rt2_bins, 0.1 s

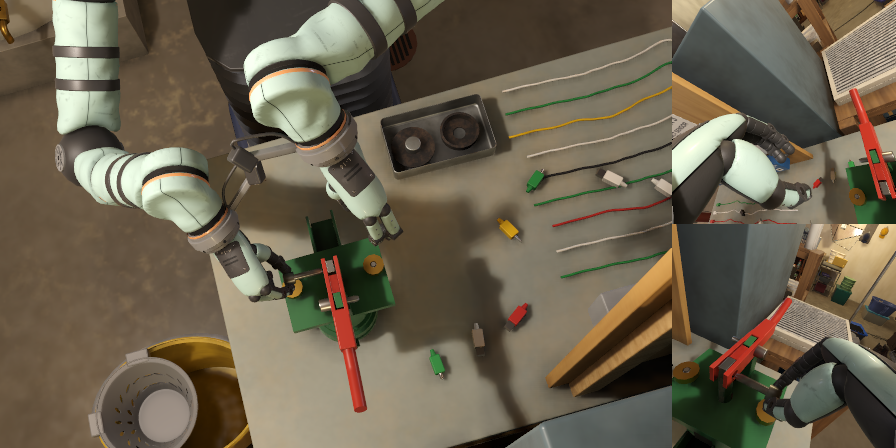R 571 -106 258, 2 45 -89, 100 -6 -1, 4, tips 13 26 104, 13 49 105, 6 38 53. L 572 6 409, 0 0 -100, -87 -50 0, 34, tips 13 -16 105, 20 -62 106, 6 -62 106. Base. Camera 879 -21 1303, -33 0 -94, 26 96 -9

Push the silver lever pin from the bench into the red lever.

0 128 130 128 128 128 128 255 128 128 128 128 128 128 128 128 128 128 128 128 128 128 128 147 128 128 128 128 128 128 128 128 128 128 128 128
